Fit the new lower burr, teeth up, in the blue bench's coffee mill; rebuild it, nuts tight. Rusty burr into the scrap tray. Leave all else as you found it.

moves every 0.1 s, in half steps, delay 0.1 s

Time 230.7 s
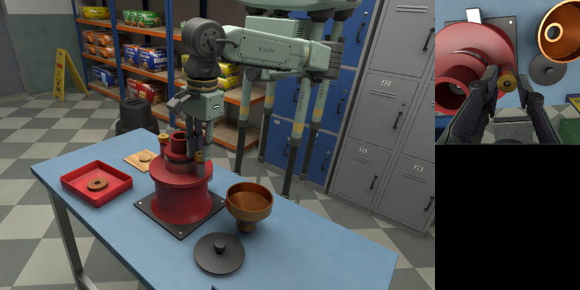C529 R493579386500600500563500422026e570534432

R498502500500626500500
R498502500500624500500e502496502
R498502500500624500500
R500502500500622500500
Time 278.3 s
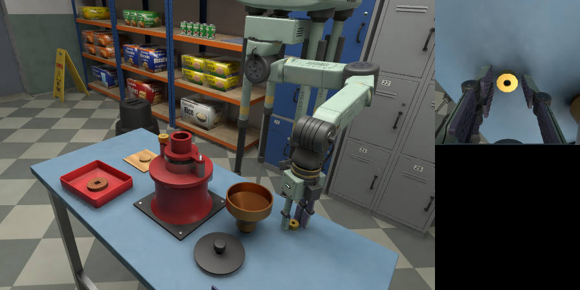C529 R554624379500600500408500460037e608549451

R502500500
hold
hold
hold
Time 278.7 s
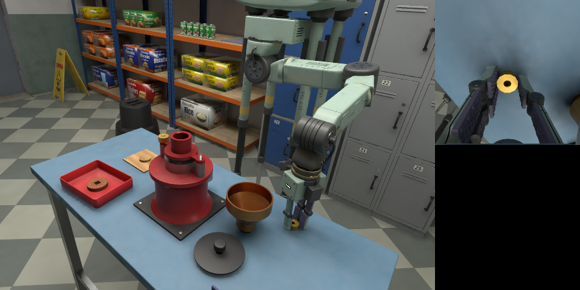C529 R554624379500600500408500460026e608549451

hold
hold
hold
R500492500
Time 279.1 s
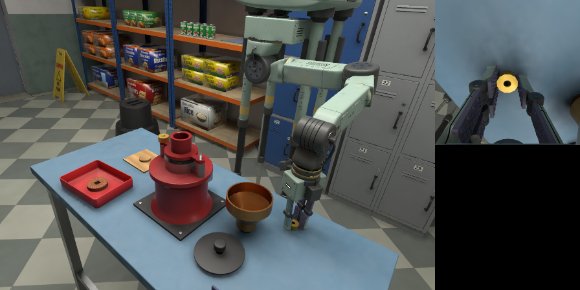C529 R554624379500600500408500460026e608549451

R500480500500492500500
R498456500500456500500
R496436502500418500500
R494424502500396500500
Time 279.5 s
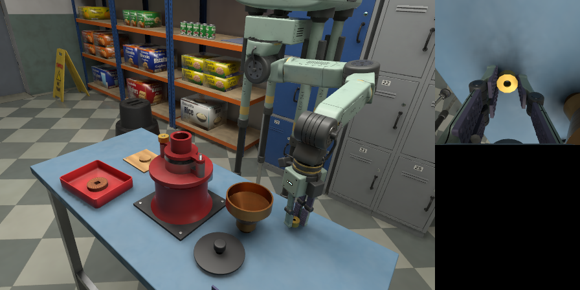C529 R554619379500600500414500448026e608547451

R490420501500388500500
R486422501500388500500
R478424502500386500500
R461434505500386500500
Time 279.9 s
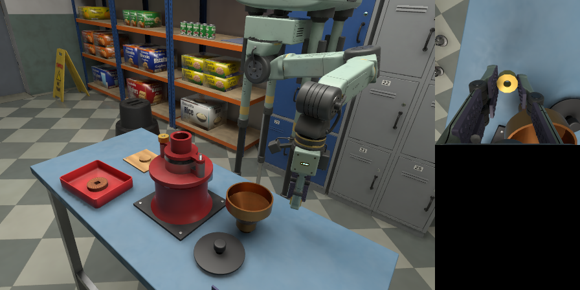C529 R552603380500600500475500403026e606536452

R447446508500386500500
R435452507500386500500e467480481
R433456507500386502500e470494478
R431462509500386502500e470502476
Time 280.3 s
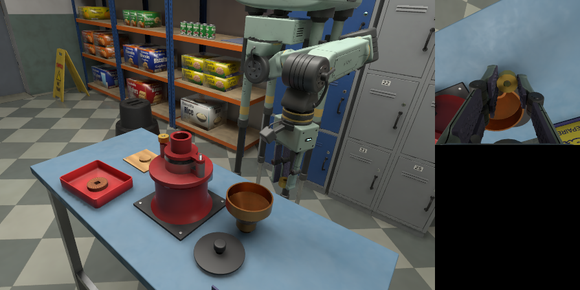C529 R542590381501600500555499416026e600527450

R429462509500384500500e462492477
R429462509500384500500e460494475
R429462509500386500500e455480480
R429462509500384500500e456490478
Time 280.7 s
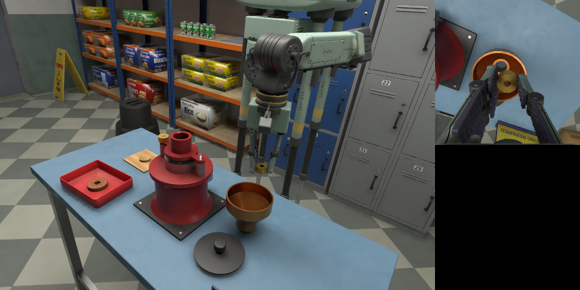C529 R527582382500600500598500483026e592526445

R431464509500386500500e453486480
R429464509500386502500e453490480
R429462509500386500500e447486482
R427464508500384500500e443484484
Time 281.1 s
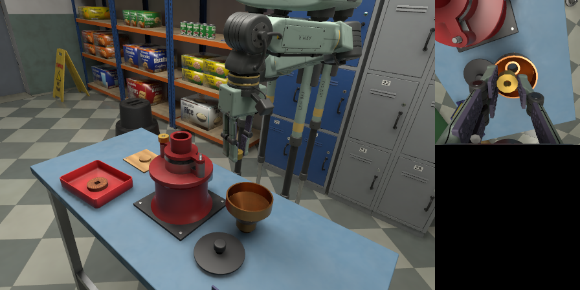C529 R512574384500600500579500561026e582523441

R429468509500386500500e445490484
R433482509498394500500e449492486
R443498508500408500500
R466522503500444500500
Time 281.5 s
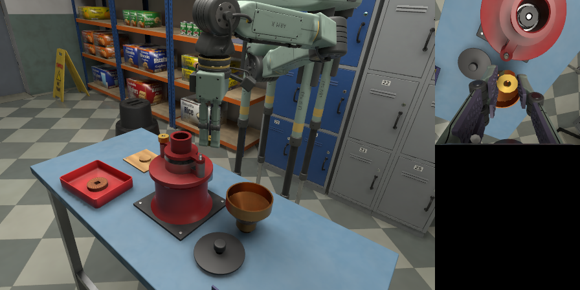C529 R499568386500600500520500598026e570521437

R488538501500478502500
R500530500500496502500
R502510500
hold
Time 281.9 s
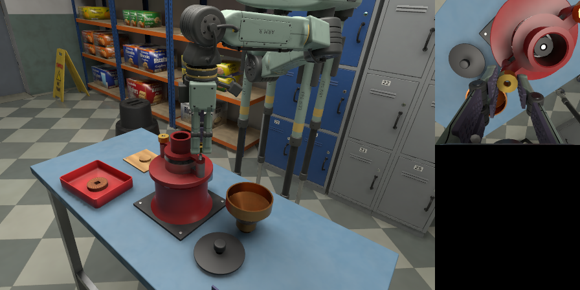C529 R493574386500600500486500599026e568522436

hold
R502506500
R500512500
R500516500
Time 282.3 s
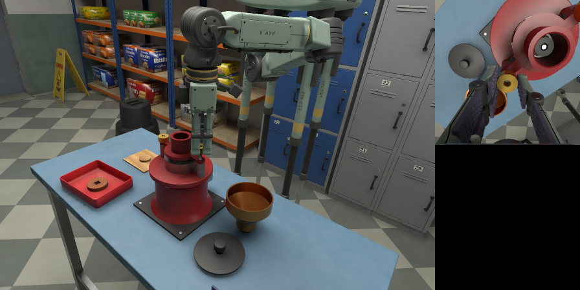C529 R493575386500600500486500599026e568522436

R500518500
R500518500
R500514500500508500500
R500506500500548500500
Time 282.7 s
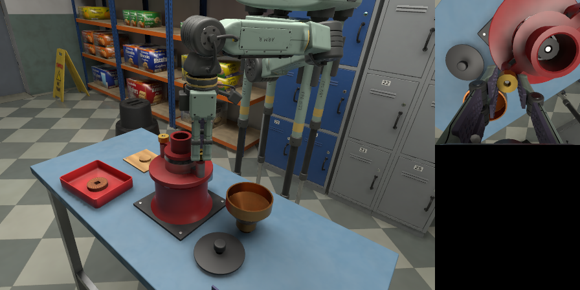C529 R493578386500600500486500599026e569523436

R500504500500592500500
R500504500500618500500
R500504500500624500500
R500504500500624500500
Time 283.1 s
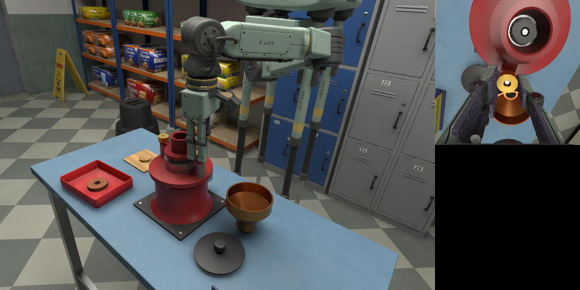C529 R493578386500600500549500587026e569526434

R500504500500622500500
R500504500500622500500
R500504500500624500500
R500504500500624500500
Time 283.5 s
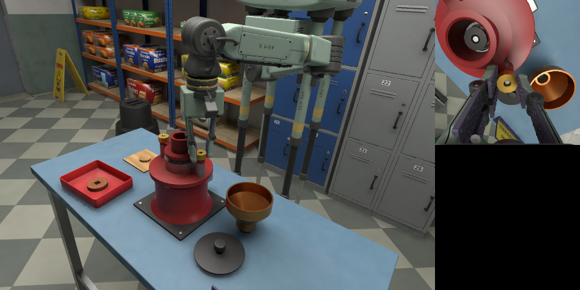C529 R493579386500600500596500528026e570531433

R500504500500622500500
R500504500500624500500
R500504500500624500500e497526492
R500504500500622500500e502512498
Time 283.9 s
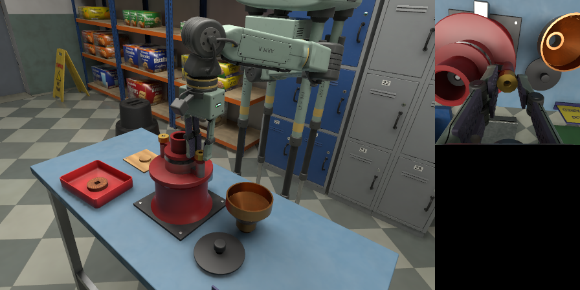C529 R493579386500600500576500435026e570535432

R500504500500622500500e502494502
R500504500500622500500
R500504500500624500500
R500504500500624500500
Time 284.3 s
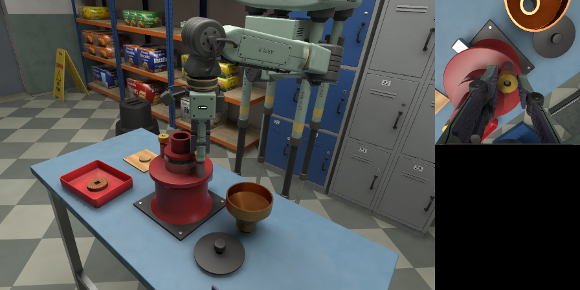C529 R493579386500600500499500400026e569535432

R500504500500626500500e500492502
R500504500500624500500
R500504500500622500500
R500504500500624500500
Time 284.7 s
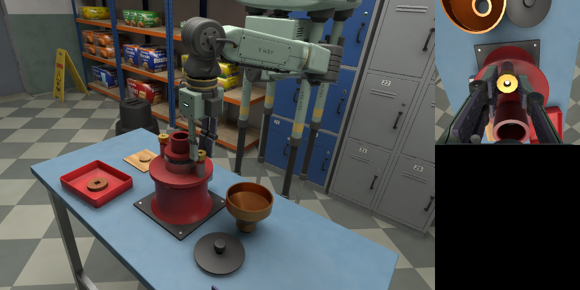C529 R493579386500600500421500438026e569536432

R500504500500622500500e502492502
R500504500500624500500
R500504500500612500500
R500504500500572500500
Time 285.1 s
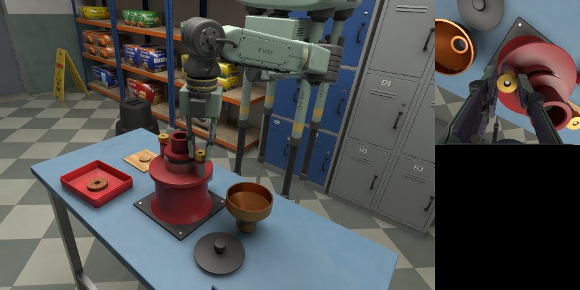C529 R493579386500600500402500521026e569536431

R500504500500530500500
hold
hold
R500504500500450500510e502488504
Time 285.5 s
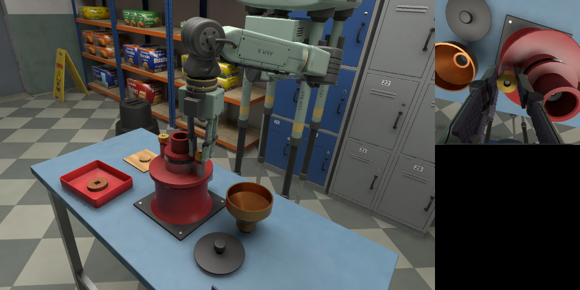C529 R493579386500600500409500542026e569537431

R500504500500400500508
R500502500500376500500
R500498500500376500500
R500498500500376500500
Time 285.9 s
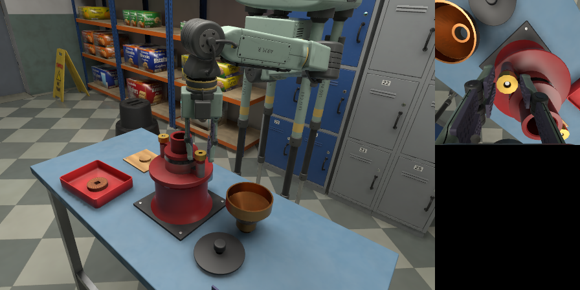C529 R493579386500600500403500476034e569534432

R500498500500378500500
R500500500500376500500
R502500500500376500500
R500500500500376500500
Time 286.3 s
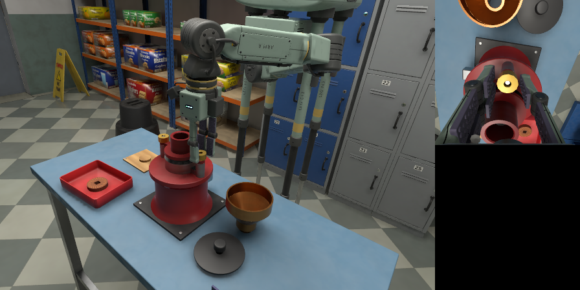C529 R493579386500600500458501409034e569530433

R500498500500378500500
R500498500500376500500
R500500500500376500500e502496502
R500500500500376500500
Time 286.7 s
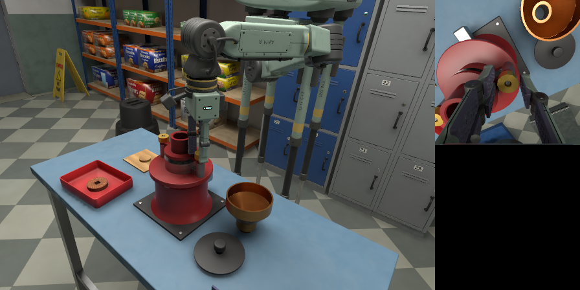C529 R493579386500600500545500411034e569525435

R500500498500378500500e502504498
R500498500498378500500e502504498
R500500500500378500500
R500500500500376500500e502504500
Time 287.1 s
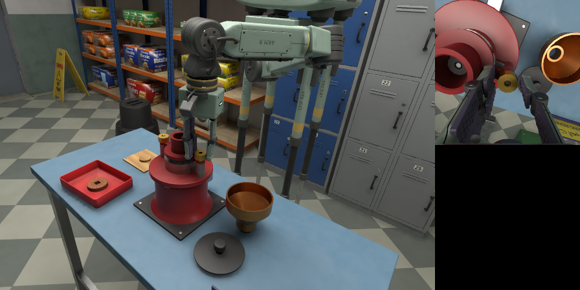C529 R493579386500600500594500467034e569525435

R500500500500376500500
R500502500500374500500e500496502
R500500500500376500500e498502498
R500498500500378500500
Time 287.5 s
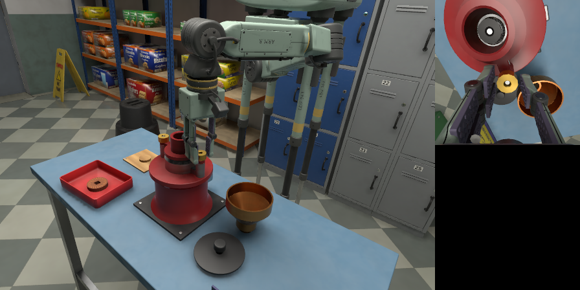C529 R493579386500600500584500554034e569524435

R500500500500378500500
R500498500500376500500e495478508
R500500500500392500466
R500500500500476500500
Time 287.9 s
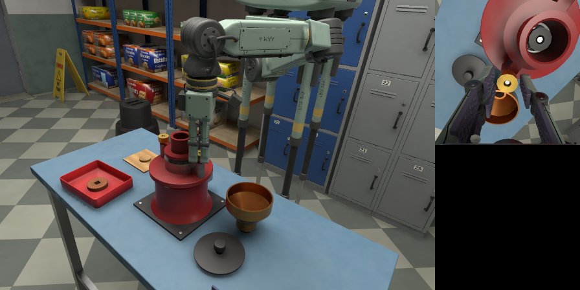C529 R493579386500600500501500600034e569522436

R500500500500566500500
R500500500500616500500
R500500498500624500500
R500500498500624500500
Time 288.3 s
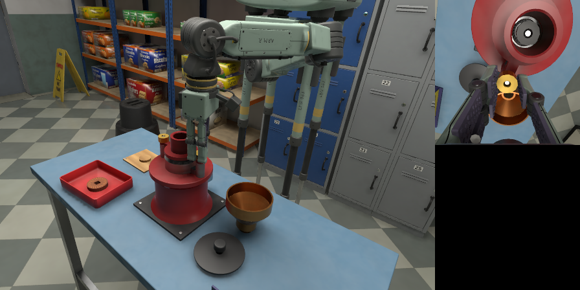C529 R493579386500600500534500594026e569524435

R500500498500624500500
R500500498500626500500
R500500500500622500500
R500500500500622500500
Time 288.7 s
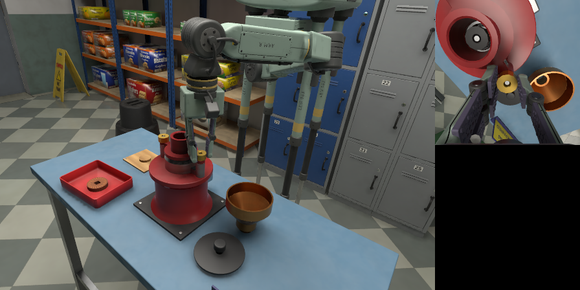C529 R493579386500600500598500521026e570529434

R500500500500624500500
R500500500500622500500
R498500500500624500500
R498500500500622500500
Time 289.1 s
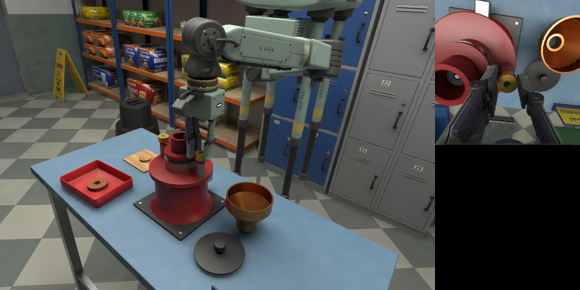C529 R493579386500600500578500437026e570533432

R500500500500622500500
R500500500500622500500
R500500500500622500500e498498500
R500500500500624500500
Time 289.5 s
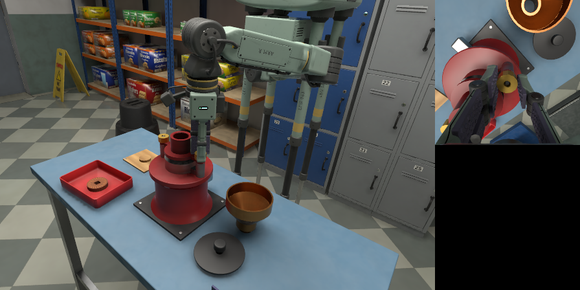C529 R493579386500600500512500401026e570536431

R500500502500622500500
R500500502500624500500e498506498
R500500502500624500500e502486504
R500500502500624500500
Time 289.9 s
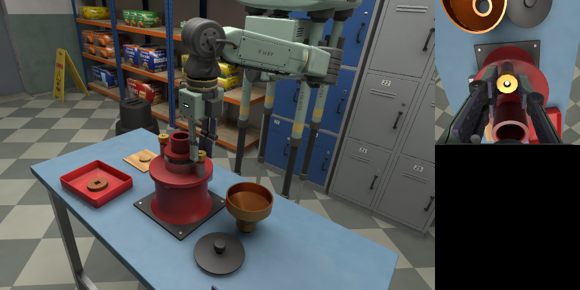C529 R493579386500600500430500429026e569537431

R500500502500624500500
R500500502500624500500
R500500502500610500510e502502500
R500500500500526500508e503472508
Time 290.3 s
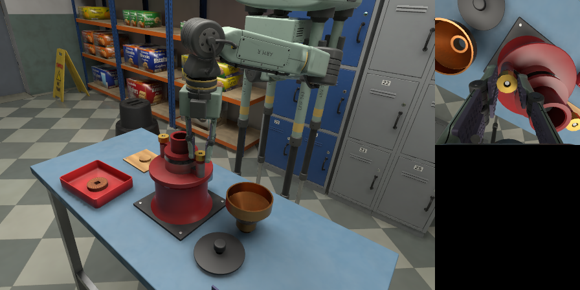C529 R493579386500600500402500520026e569537431

R502500500500436500500
R502500500500386500500
R500500500500374500500
R500500500500378500500
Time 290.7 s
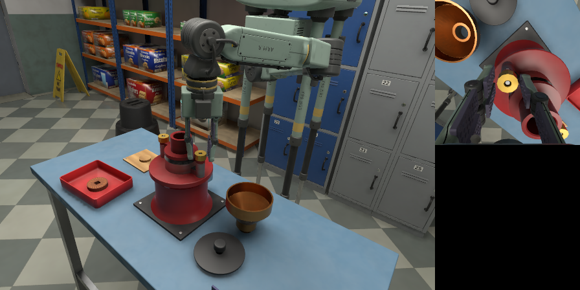C529 R493579386500600500403500476034e569532432

R500500500500376500500e502486506
R502500500500376500500
R500500500500374500500
R500498500500378500500
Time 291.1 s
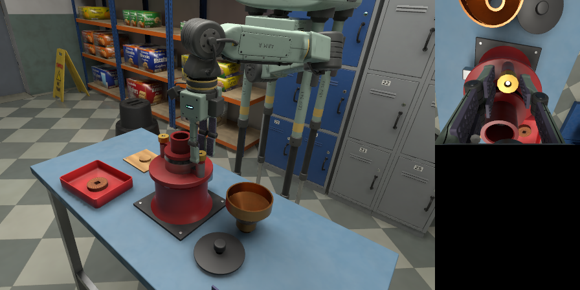C529 R493579386500600500458500409034e569529434

R500500500500378500500
R500500498500378500500e500490504
R500500500500376500500e502498502
R500500500500378500500e502508498
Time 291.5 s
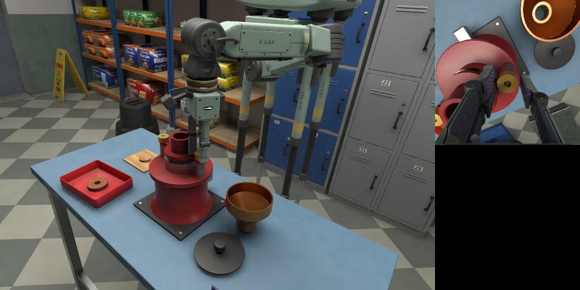C529 R493579386500600501544501410034e569525435

R500500500498376500500
R500500500500378500500e502504498
R500498500500378500500e500508496
R500500500500376500500
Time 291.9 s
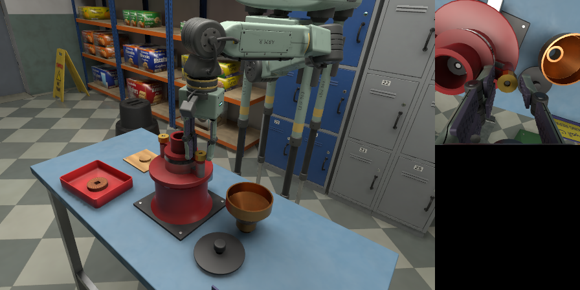C529 R493579386500600500598500478034e569525435

R500500500500378500500e500498500
R500500500500378500500
R500502500500374500500e500500500
R500500500500374500500e500506498
